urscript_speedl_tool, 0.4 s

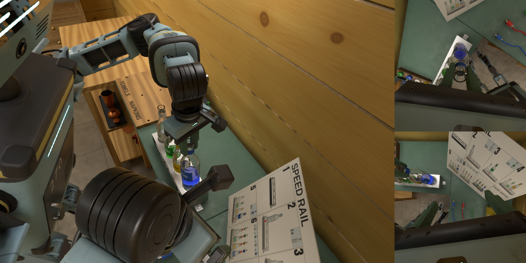R 4 390 147, 31 91 29, 69 0 -73, 110. L -19 466 379, 1 100 0, -73 0 -69, 26. Base. Camera 1578, 0 73 68, 100 -1 0

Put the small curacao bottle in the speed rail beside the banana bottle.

speedl(in_tool([0.000, 0.000, 0.000, 0.00, 0.00, 0.00]), a=5) # right
rq_move(0) # right
speedl(in_tool([0.006, 0.001, 0.091, 0.00, 0.00, 0.02]), a=5) # left
rq_move(255) # left
set_base([0.000, 0.000, 0.000])
